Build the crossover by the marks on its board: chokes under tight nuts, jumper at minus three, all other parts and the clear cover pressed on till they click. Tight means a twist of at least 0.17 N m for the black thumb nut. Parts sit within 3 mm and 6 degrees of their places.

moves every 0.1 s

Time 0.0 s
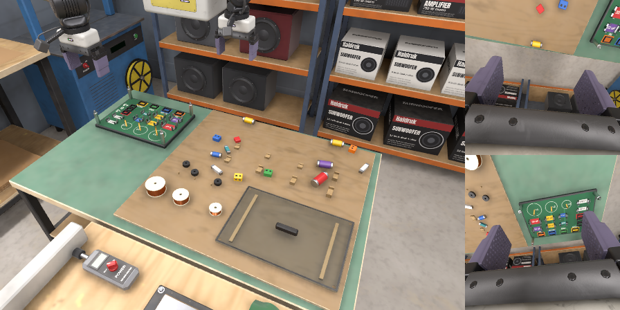C541 R401604460500600500409500542094e361564531 L504604485500600500409500542094e578551518

hold
B500504494
B500516479
B500530460
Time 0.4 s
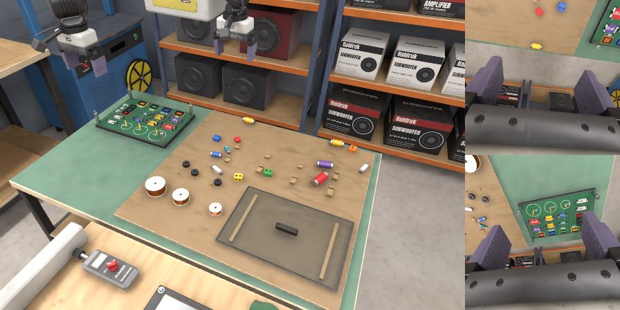C541 R398604461499600500411499546094e362564533 L502604482500600500411500546094e578551515

B499541446
B497544442
B496539448
B496527462
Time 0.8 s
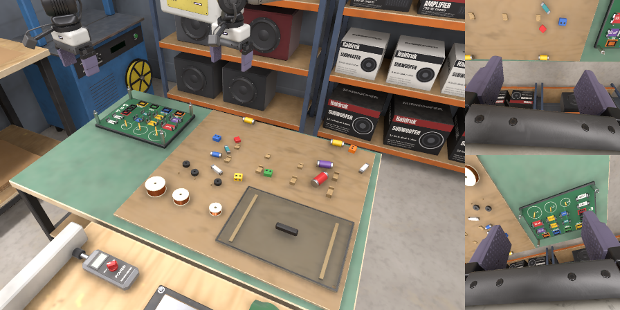C541 R393604464500600500419500559094e367564541 L499604468500600500419500559094e578550490

B498512482
hold
hold
hold
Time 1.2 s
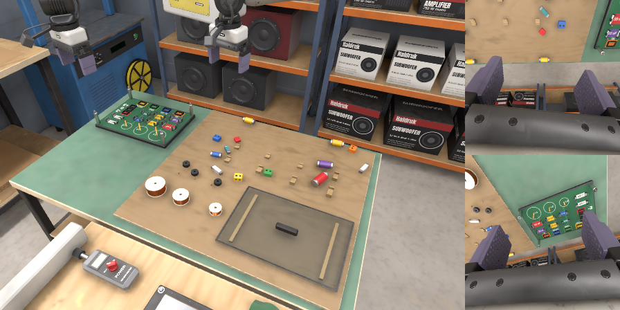C541 R392604465500600500420500560094e368564542 L498604467500600500420500560094e578551485

hold
hold
hold
R496500508500501500500
R491500518500503500500
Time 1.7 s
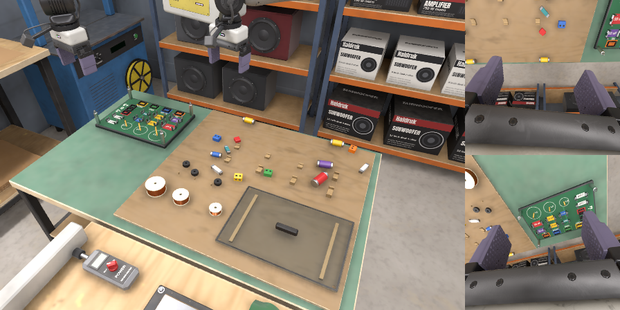C541 R392604465500600500420500560094e367564543 L498604467500600500420500560094e578551485

R483500530500505500500
R479500538500506500500
R475500546500508500500
R472500552501509499500
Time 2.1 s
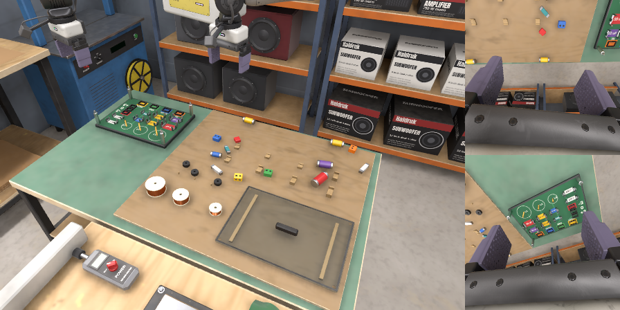C541 R384604480499600499426500567094e352564555 L498604467500600500420500560094e578551485

R470500555501509499500
R470500555501509500500
R471500555500509500500
R471501555501509499500
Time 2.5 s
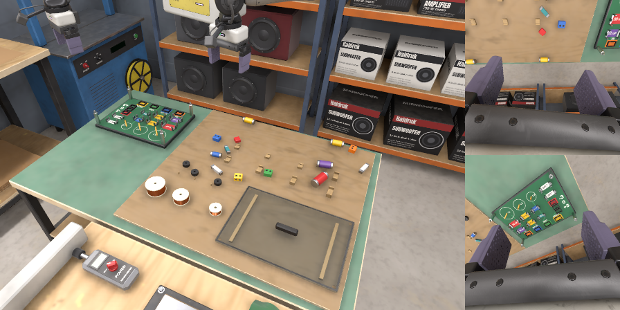C541 R371604502499600499435500576094e337565576 L498604467500600500420500560094e578551485

R471501556501509499500
R470500556501509500500
R470500555501509500500
R470500555501509500500
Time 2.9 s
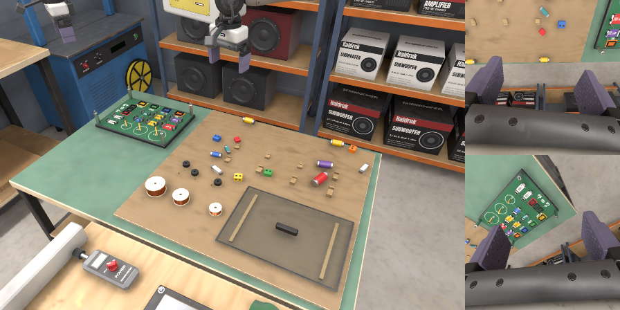C541 R359604524500600500445500583094e328566600 L498604467500600500420500560094e578551485

R471500555500509500500e492499561
R471501555500509500500e496500562
R471504554500509499500e500502564
R471508553501509499500e504504561
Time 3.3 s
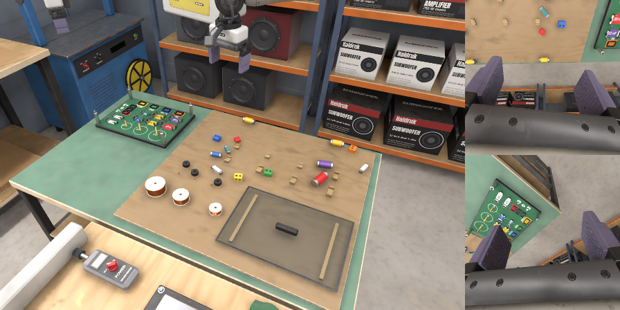C541 R347604547500600499456501590094e325567626 L498604467500600500420500560094e578551485

R475513548501509500500e507504554
R479517539501508500500
R486520525500505500500
R492520514500504500500
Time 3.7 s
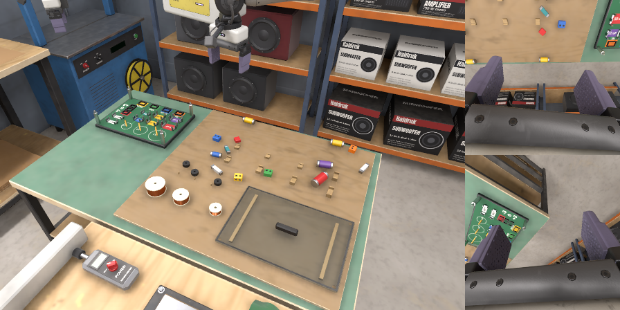C541 R338611563500600500466500594094e328569644 L498604468500600500420500560094e578551485

R498513505
hold
R500500500
hold
hold
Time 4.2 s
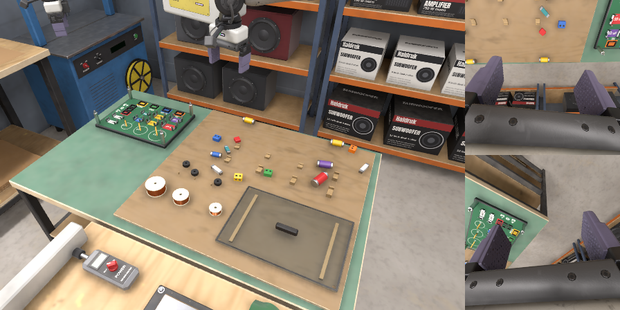C541 R337614564500600500468500595094e328570646 L498604467500600500420500560094e578551485

hold
L501501498500499500500
L502502496501497501500
L504503494501496502500e505507503
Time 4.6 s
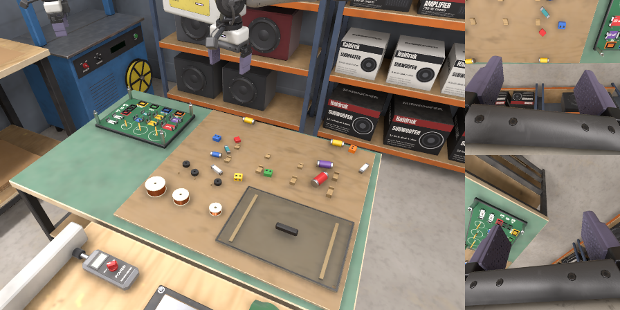C541 R337614564500600500468500595094e328570646 L499604466499600501418499558094e578552485

L505504492501494503500e505508504
L505505490502493503500e507510504
L506507489503492503500e505513503
L506509488503491504500e507517504
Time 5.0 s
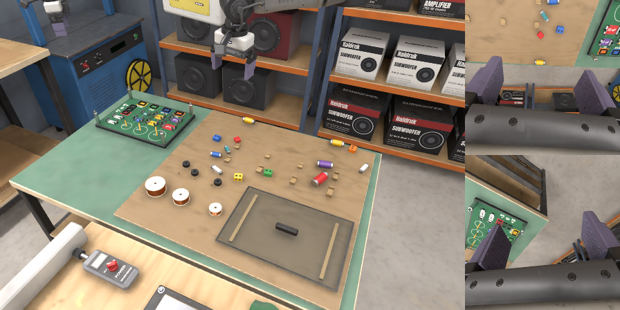C541 R337614564500600500468500595094e328570646 L501607462495600504413493549094e580556487

L506511487503490505500e506520504
L506514486504490505500e506520504
L505516485504490505500e504524503
L503518485505490505500e503526502
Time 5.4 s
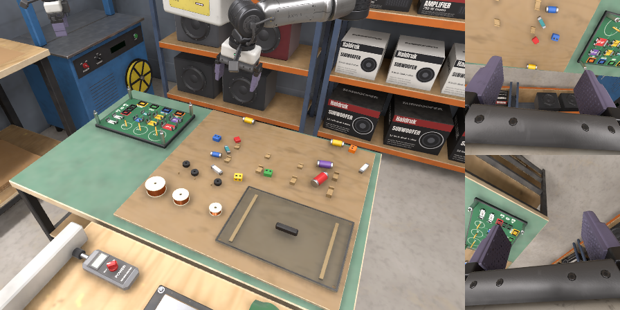C541 R337614564500600500468500595094e328570646 L503612456486599508408484536094e583565488

Re500499500 L500521485505490506500e500528500
L497524486506490506500e498529499
L493525486506491505500e494530496
L488526487507492505500e488530492
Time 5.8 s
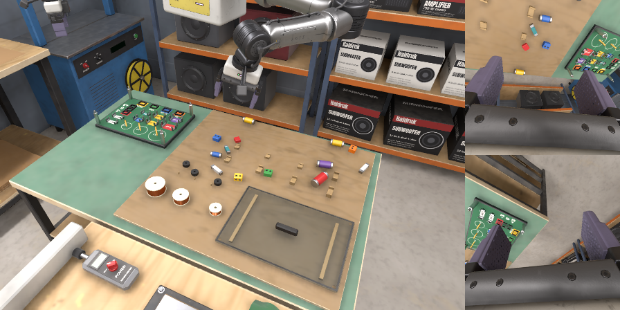C541 R337614564500600500468500595094e328569646 L501622451477596514406474521094e582577488

L484528488507493505500e486529491
L480528489507494504500e482528489
L475528489507495503500e479526487
L470527490506496502500e474524484
